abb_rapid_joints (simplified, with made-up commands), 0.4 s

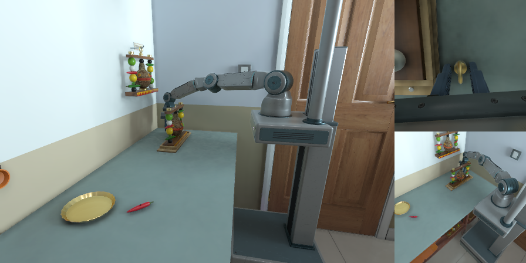R joints 30 88 25 29 -15 71 65, 712 -240 34, -1 21 -98, 100 7 0, 26. Torso joints 592. Base. Camera 265 1097 434, 17 -94 -28, -98 -18 1
MoveAbsJ [29.6,87.6,24.9,29.0,-15.3,70.7,65.1], v10, fine, tool0;
g_MoveTo 26.3;
Set_torso [591.6];
Set_base [0.0,0.0,0.0];

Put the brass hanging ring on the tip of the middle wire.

MoveAbsJ [29.7,87.1,24.9,29.5,-15.2,70.8,65.2], v10, fine, tool0;
g_MoveTo 0.3;
Set_base [-0.2,0.0,0.0];
